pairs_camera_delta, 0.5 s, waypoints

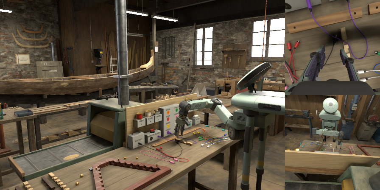R 300 313 1778, -12 93 35, 85 -9 51, 45. Base. Camera 698, -2 -99 -16

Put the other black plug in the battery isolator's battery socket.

position x=+8 y=-1 z=+3 rotation rx=+0.0 ry=+0.7 rz=-0.7 | base forward=+0 left=+0 turn_left=+0.0
